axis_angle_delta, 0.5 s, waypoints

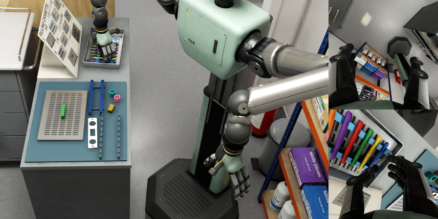R 162 -579 68, 1 13 -99, 4 99 13, 20, tips 0 -20 145, 23 18 146, 0 19 147, -23 18 146. L 422 398 351, 0 0 -100, 0 -100 0, 126, tips 0 76 145, 23 -74 147, 0 -74 147, -23 -74 147. Base. Camera 1143 795 1487, -50 -47 -73, -74 67 6

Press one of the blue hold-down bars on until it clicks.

right position: 9.9 10.9 0.3; rotation: -0.01 -0.01 1.00 33.4; gripper: 2.0; thumb: 0.0 0.0 0.0; index: 0.0 0.0 0.0; middle: 0.0 0.0 0.0; ring: 0.0 0.0 0.0
left position: 0.0 0.0 0.0; rotation: -0.69 -0.73 0.00 0.1
base: 0.0 0.0 0.0
